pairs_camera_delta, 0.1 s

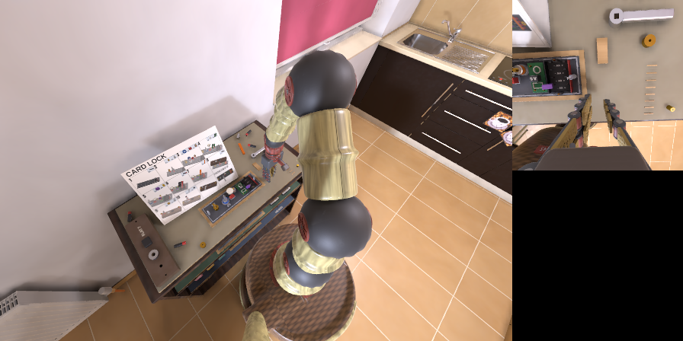R 68 26 965, -1 55 84, 75 -55 37, 25. Base. Camera 901, 0 -54 -84

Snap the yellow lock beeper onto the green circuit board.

position x=+49 y=-24 z=+18 rotation rx=+0.4 ry=+0.4 rz=-0.3 | base forward=+0 left=+0 turn_left=+0.0
